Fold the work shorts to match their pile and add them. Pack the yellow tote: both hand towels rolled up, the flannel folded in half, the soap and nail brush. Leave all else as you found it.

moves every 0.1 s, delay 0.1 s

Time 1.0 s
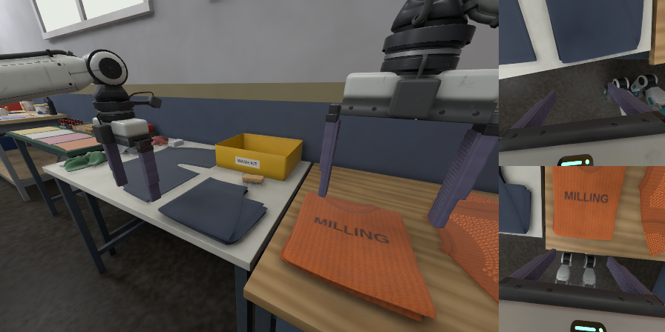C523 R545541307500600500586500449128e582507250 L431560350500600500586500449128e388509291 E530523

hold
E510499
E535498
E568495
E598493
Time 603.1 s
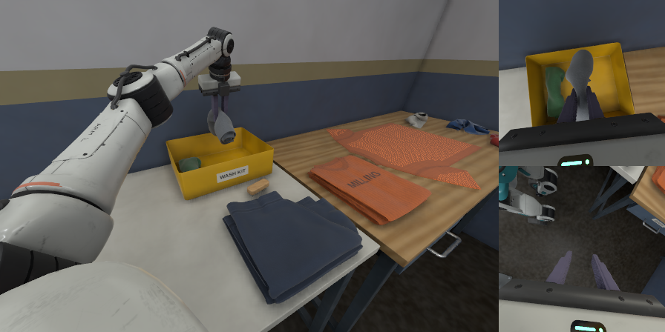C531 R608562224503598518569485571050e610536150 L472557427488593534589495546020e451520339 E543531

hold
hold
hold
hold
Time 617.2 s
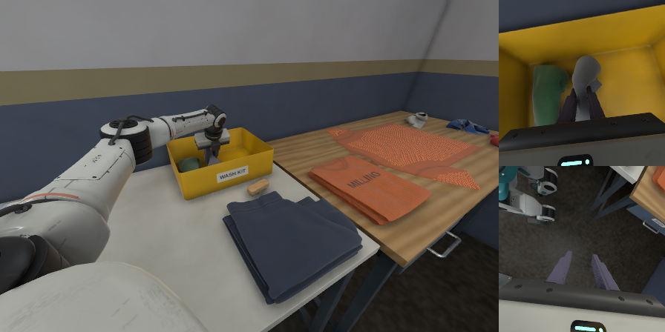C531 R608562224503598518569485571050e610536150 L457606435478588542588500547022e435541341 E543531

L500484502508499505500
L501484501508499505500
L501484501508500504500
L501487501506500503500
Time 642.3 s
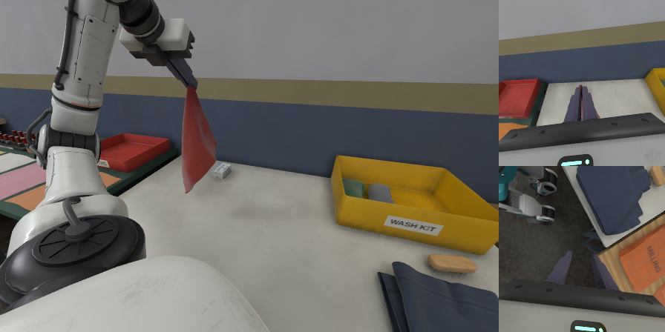C528 R604563199507598516584485552050e588537125 L462513391517562576598500479005e413536334 E557529

L509500501e502497501 B500500512
R500500499 L510500501500501500500 B500500508
R499500495500501500500 L511499501500502500500
R499500493500502500500 L511499501500502500500
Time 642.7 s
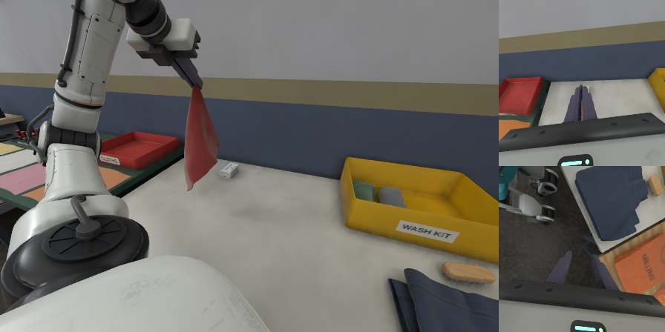C528 R604563200507598516583485554050e589537127 L466513391518562576597500477005e414535335 E557529

R499500493 L509500501500502500500
R499500496500501500500 L506500501
hold
R500500500
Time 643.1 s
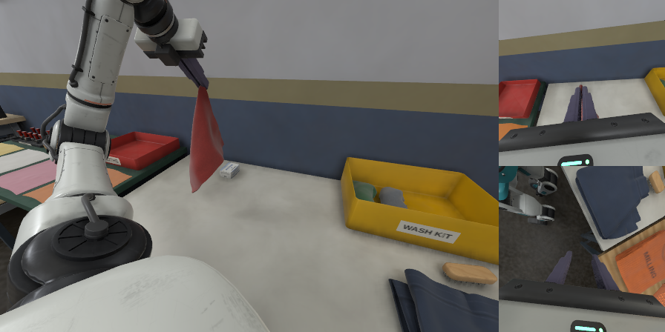C528 R604563198507598516584485552050e587538125 L469513391520562576597500474005e417535337 E557529

hold
hold
hold
E498500
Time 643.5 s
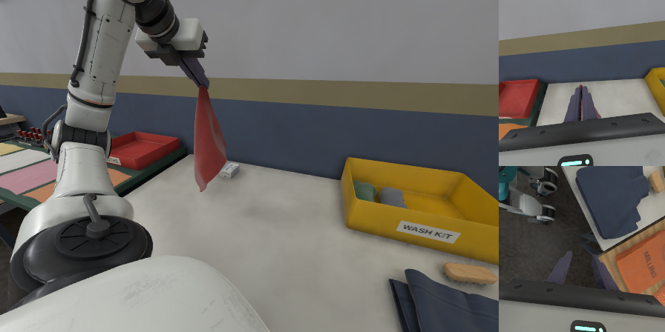C528 R604563198507598516584485552050e587538125 L470513391520562576597500474005e417535337 E557529

E484500
E456500
E422500
E391500
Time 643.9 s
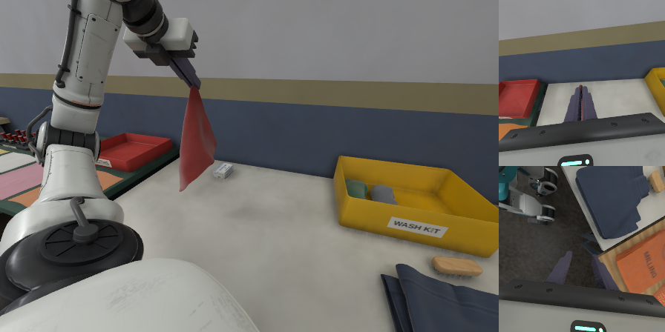C528 R605563204506598517581485557050e594538130 L459513389515562577598500480005e410535332 E554529

E371500
E363500
E369500
E389500
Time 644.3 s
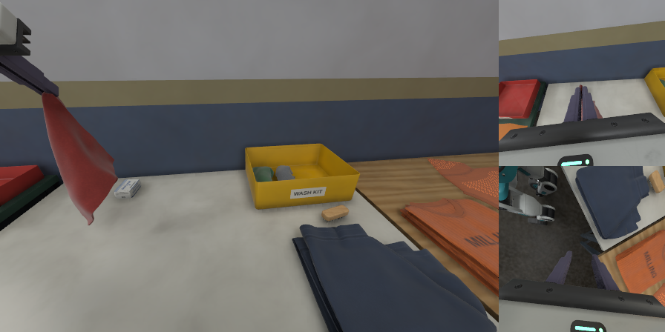C528 R603563259497598518542485589050e629538189 L385513349476562574595500531005e370535275 E524529

E420500
hold
hold
hold
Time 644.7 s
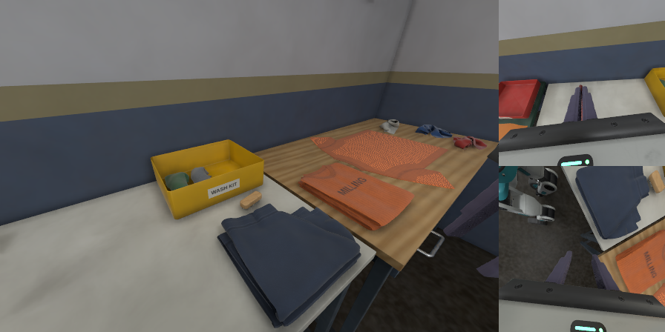C528 R582563297491598515504485599050e634538243 L346513294449562559575500566005e362535220 E501529

hold
hold
hold
hold
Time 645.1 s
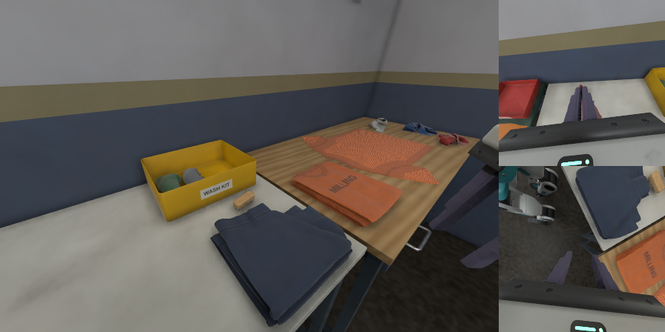C528 R581563299490598515502485599050e633538246 L345513291447562558574500567005e362535217 E500529

hold
hold
hold
hold
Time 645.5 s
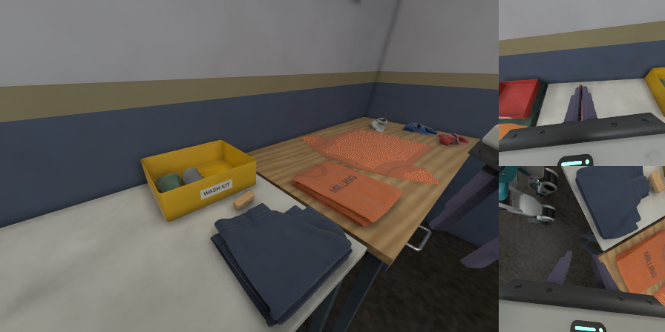C528 R581563299490598515502485599050e633538246 L345513291447562558574500567005e362535217 E500529

hold
hold
hold
hold
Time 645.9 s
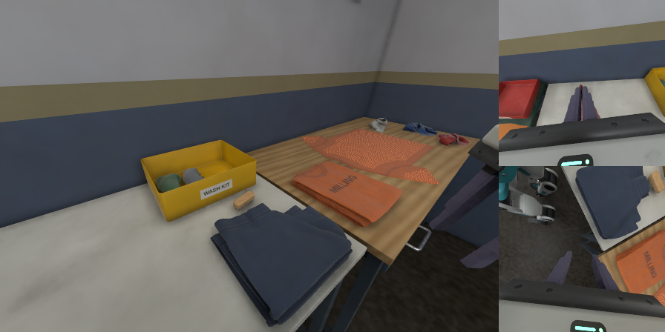C528 R581563299490598515502485599050e633538246 L345513291447562558574500567005e362535217 E500529

hold
hold
hold
hold
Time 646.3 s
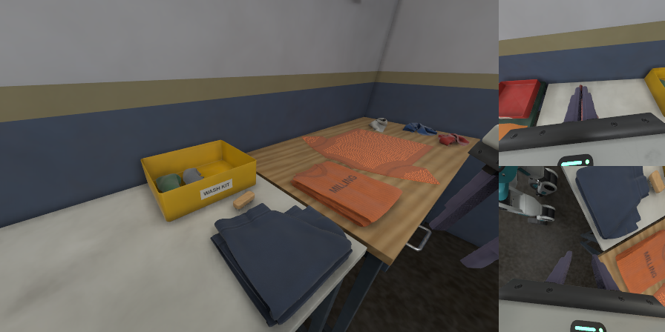C528 R581563299490598515502485599050e633538246 L345513291447562558574500567005e362535217 E500529

hold
hold
hold
hold
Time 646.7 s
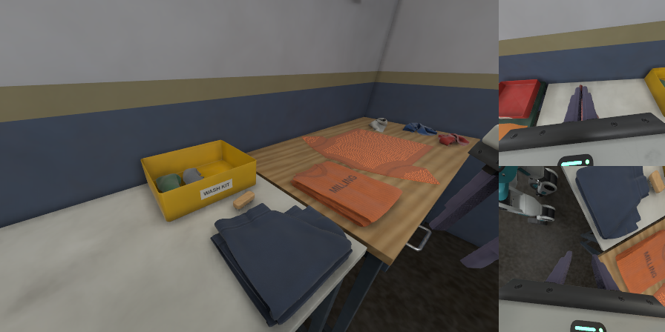C528 R581563299490598515502485599050e633538246 L345513291447562558574500567005e362535217 E500529

hold
hold
hold
hold
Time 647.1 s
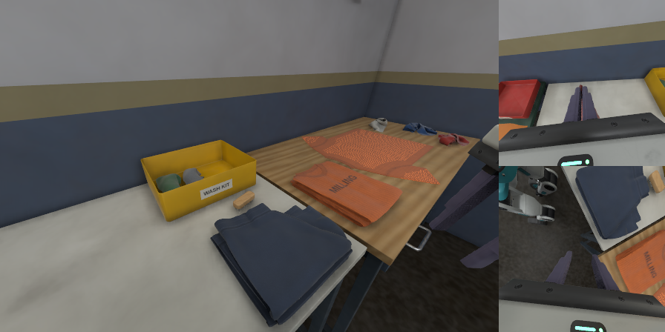C528 R581563299490598515502485599050e633538246 L345513291447562558574500567005e362535217 E500529

hold
hold
hold
hold
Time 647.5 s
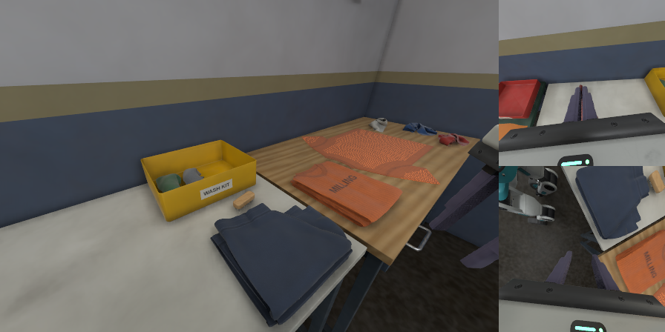C528 R581563299490598515502485599050e633538246 L345513291447562558574500567005e362535217 E500529

hold
hold
hold
hold
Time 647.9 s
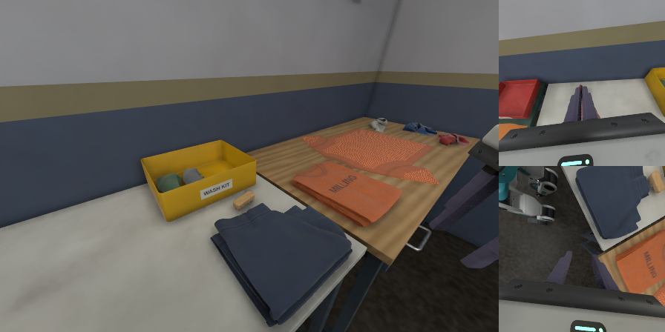C528 R581563299490598515502485599050e633538246 L345513291447562558574500567005e362535217 E500529

hold
hold
hold
hold
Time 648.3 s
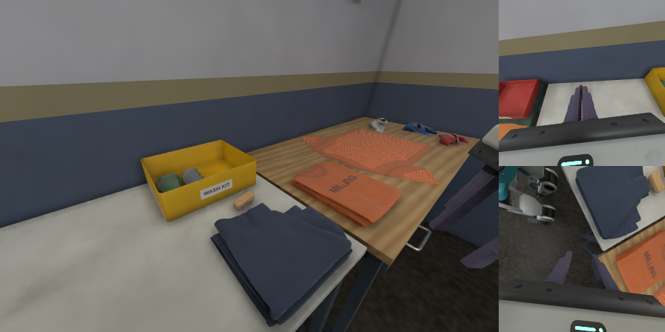C528 R581563299490598515502485599050e633538246 L345513291447562558574500567005e362535217 E500529

hold
hold
hold
hold
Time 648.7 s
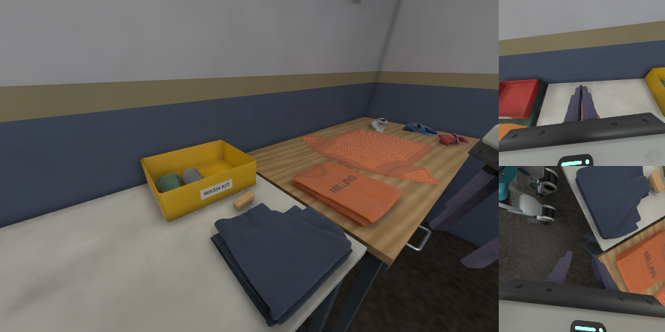C528 R581563299490598515502485599050e633538246 L345513291447562558574500567005e362535217 E500529

hold
hold
hold
hold
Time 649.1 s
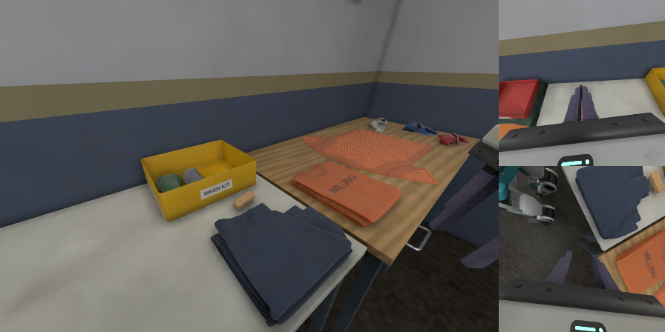C528 R581563299490598515502485599050e633538246 L345513291447562558574500567005e362535217 E500529

hold
hold
hold
hold
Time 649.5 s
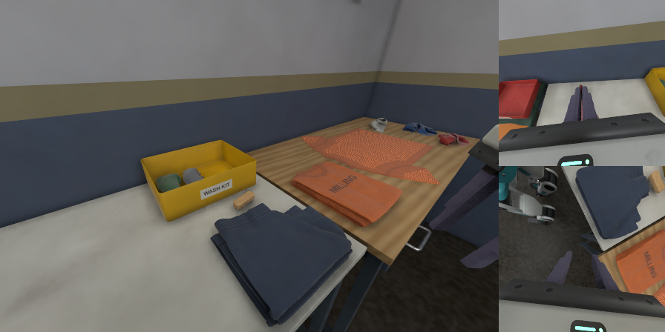C528 R581563299490598515502485599050e633538246 L345513291447562558574500567005e362535217 E500529

hold
hold
hold
hold
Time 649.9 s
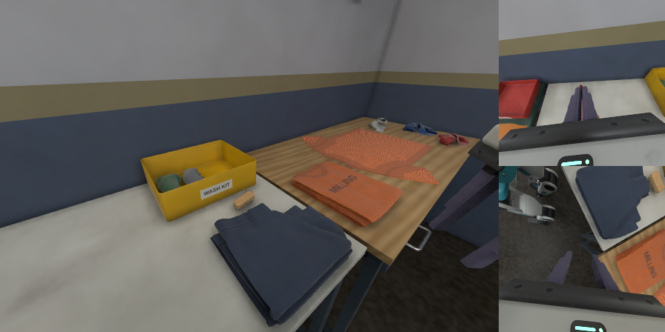C528 R581563299490598515502485599050e633538246 L345513291447562558574500567005e362535217 E500529

L502502503500501500500
L505505508499503501500
L510508516499506502500
L518512528498510502500e499508515
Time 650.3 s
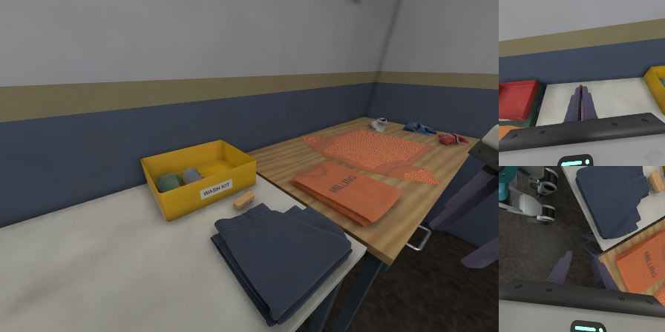C528 R581563299490598515502485599050e633538246 L346515293449562559576502565005e362536218 E500529

L528514538497514503500e498511529
L537514543497517504500e501512535
L544509542498518505500
L550503540498518505500
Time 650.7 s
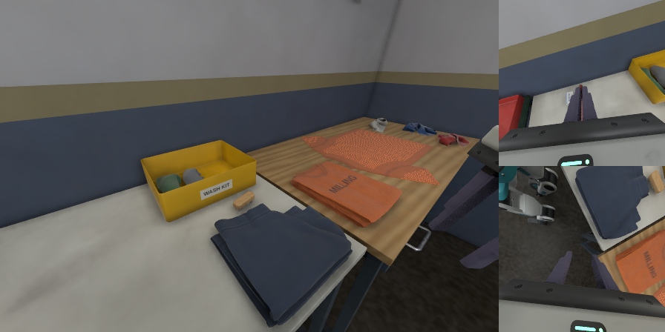C528 R581564299490598515502485599050e633538246 L360521309459562567588508547005e362540228 E500529

L553499538498518505500
Re499500500 L553496532499517505500e504478510
L549495525499515505500e502474501
L544496519500514503500e504480505
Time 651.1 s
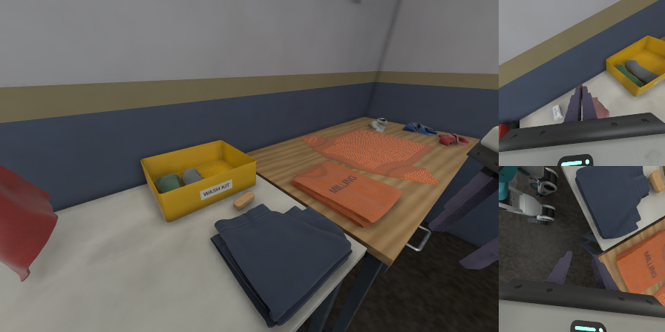C528 R581564299490598515502485599050e633538246 L381520324471561573596517524005e365540247 E500529

L534496514500511502500e505489510
L519497507500506501500e503494506
L508499502500503500500
hold
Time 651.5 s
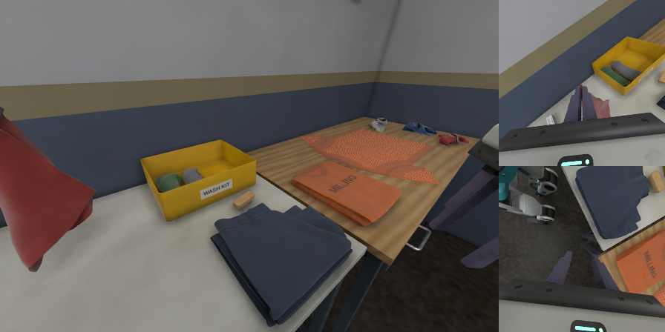C528 R581563299490598515502485599050e633538246 L394518329478561576597520511005e367533250 E500529

hold
hold
hold
hold
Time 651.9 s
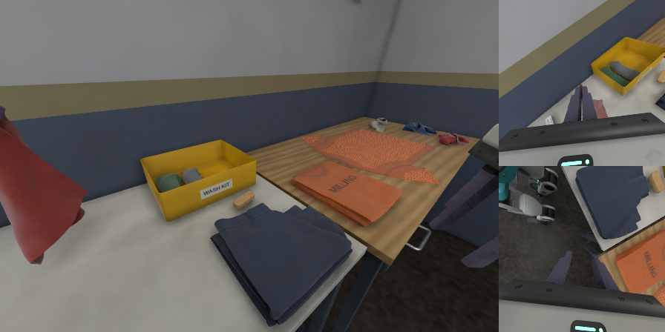C528 R581563299490598515502485599050e633538246 L394518329479561576597520511005e367533250 E500529

hold
hold
hold
hold
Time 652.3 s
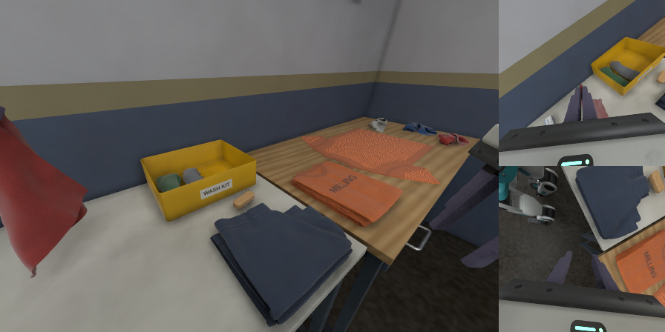C528 R581563299490598515502485599050e633538246 L394518329479561577597520511005e367533250 E500529

hold
hold
hold
hold
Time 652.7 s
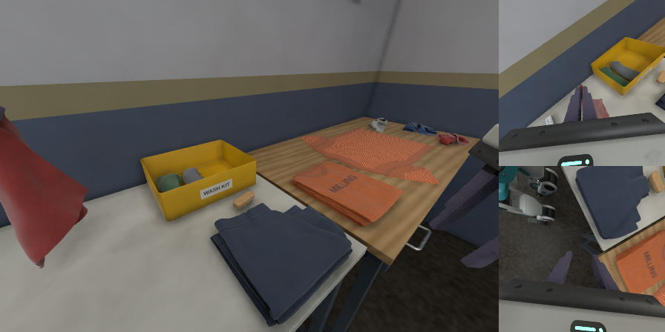C528 R581563299490598515502485599050e633538246 L394518329479561576597520511005e367533250 E500529

hold
hold
hold
hold
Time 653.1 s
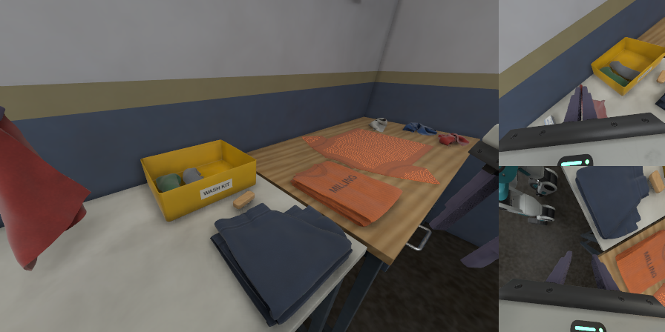C528 R581563299490598515502485599050e633538246 L394518329479561576597520511005e367533250 E500529

hold
hold
hold
hold
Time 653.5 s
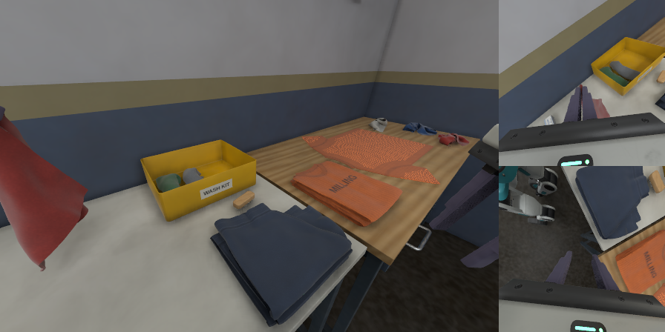C528 R581563299490598515502485599050e633538246 L394518329479561576597520511005e367533250 E500529

hold
hold
hold
hold
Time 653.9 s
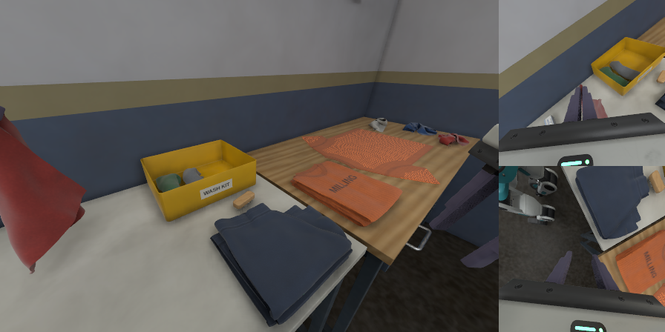C528 R581563299490598515502485599050e633538246 L394518329479561576597520511005e367533250 E500529

hold
hold
hold
hold
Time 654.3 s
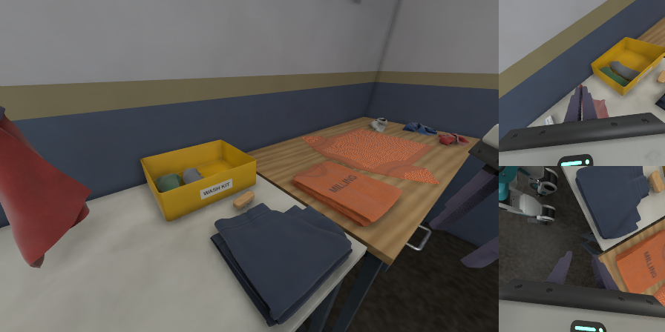C528 R581563299490598515502485599050e633538246 L394518329479561576597520511005e367533250 E500529

hold
hold
hold
L501500501
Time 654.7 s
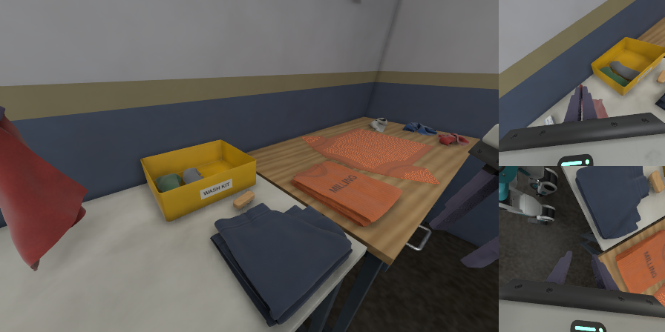C528 R581563299490598515502485599050e633538246 L394518329479561576597520511005e367533250 E500529

B500500501
R499500501 L501500501 B500500503
R498500501 L501500501 B500500505
R498500502500499500500 L502500502500501500500 B500500505
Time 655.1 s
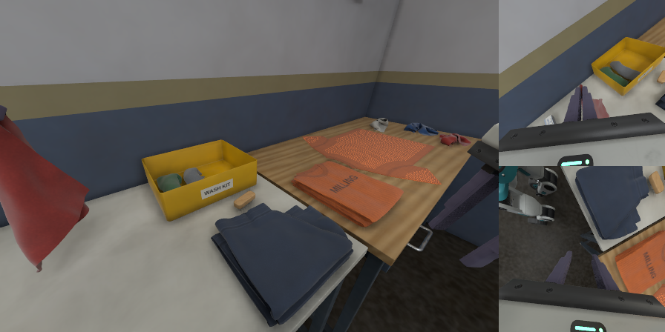C528 R580563299490598515502485599050e633538246 L395518329479561576597520511005e367533251 E500529

R498500502 L503500503 B500500506
L505500504500501500500 B500500507
R499500501 L506500505500501500500 B500500509
R498500501500499500500 L506500505500502500500 B500500510
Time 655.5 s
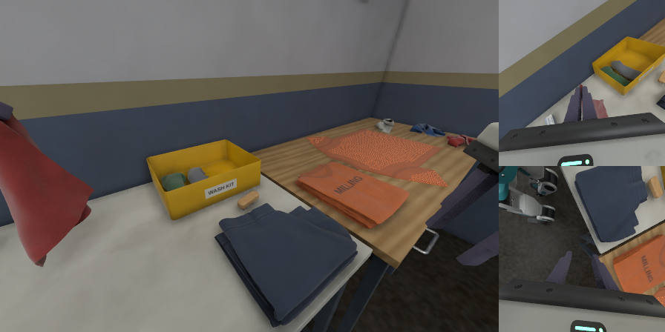C528 R580563300490598515501485599050e633538247 L396518331480561577598520509005e368533252 E500529

R498500502 L506500506500502500500 B500500511
L508500507500502500500 B500500512
R499500501 L510500508500502500500 B500500513
R498500501 L510500508500503500500 B500500514
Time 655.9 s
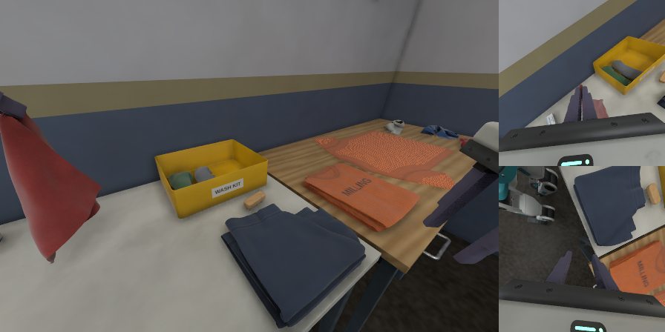C528 R579563300490598515500485599050e632538248 L400518333483561577598520507005e369533255 E500529

R498500501 L511500509500503500500 B500500515
R498500501500499500500 L512500509500503500500 B500500516
R499500501 L514499510501503500500 B500500516
R499500501 L515499510501503500500 B500500517
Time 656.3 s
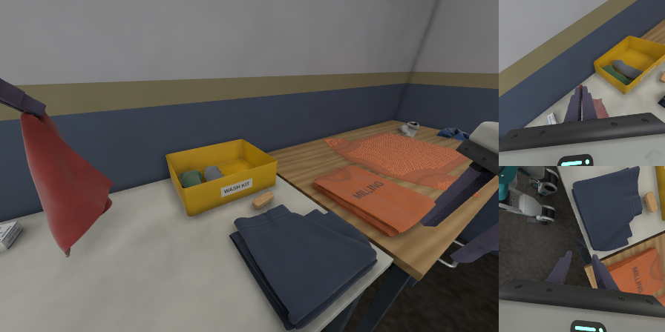C528 R578563301490598515499485599050e632538248 L405518337486561578598520502005e371532259 E500529

R499500501 L515500511500504500500 B500500518
R498500502 L515500511500504500500 B500500520
R498500502500499500500 L516500511500504500500 B500500520
L517500511500504500500 B500500521
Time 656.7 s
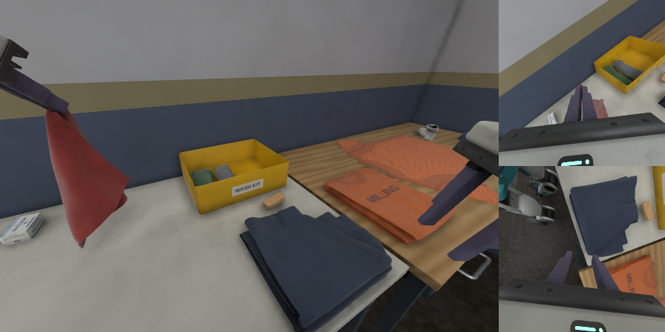C528 R578563302490598515499485599050e632538249 L411518342490561579598520497005e374532263 E500529

L519500512500504500500 B500500521
R499500501 L520500512500504500500 B500500522
L521500512500504500500 B500500522
R499500501 L521500512501505500500 B500500523
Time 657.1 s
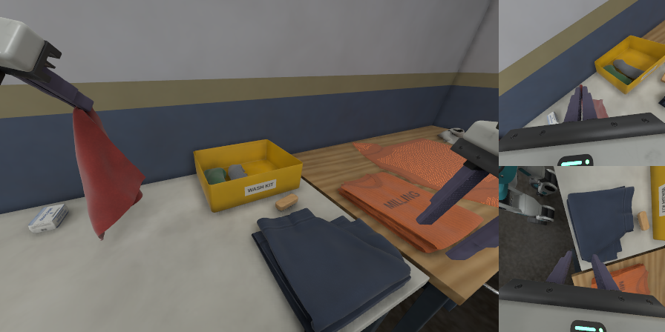C528 R577563302490598514498485599050e632537249 L420518347495561579598519492005e378531269 E500529

R499500500 L522500512501505500500 B500500523
R499500500 L522499512500505500500 B500500524
R499500501 L523500512500505500500e510494510 B500500524
R499500501500499500500 L524500511500505500500e510495510 B500500525
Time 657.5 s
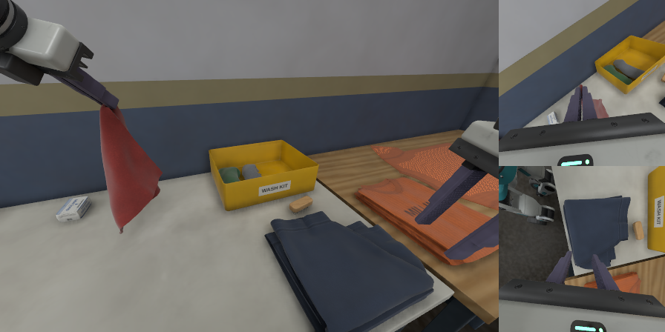C528 R577563302490598514498485599050e632537250 L429518352500561579597520484005e382530274 E500529

L524499510501505500500 B500500525
L525500511501505500500 B500500525
L525500511500505500500 B500500524
L526500510500505500500 B500500525
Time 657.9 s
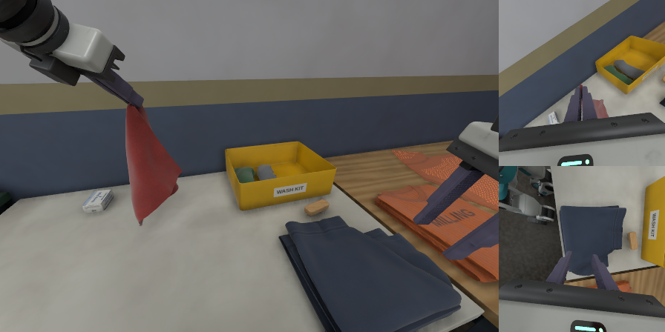C528 R577563302490598514497485599050e632538250 L440518357506561579595520478005e387529279 E500529

L526499509500505500500 B500500525
L526500509500505500500 B500500525
L526500509501505500500 B500500524
L527500508501505500500 B500500524
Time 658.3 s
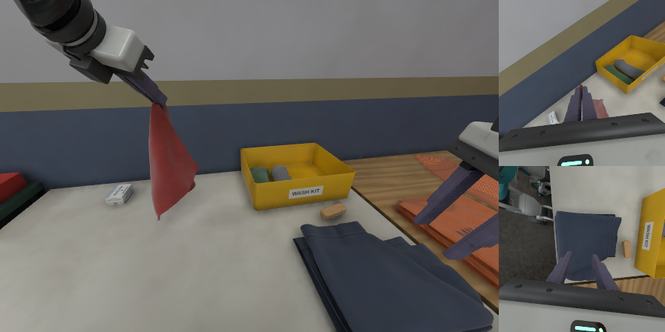C528 R577563302490598514497485599050e631538250 L452518361512561578593520471005e394528284 E500529

L526500507500505500500 B500500524
L526500507500505500500 B500500524
L526500507500505500500 B500500524
L526500506500505500500 B500500524
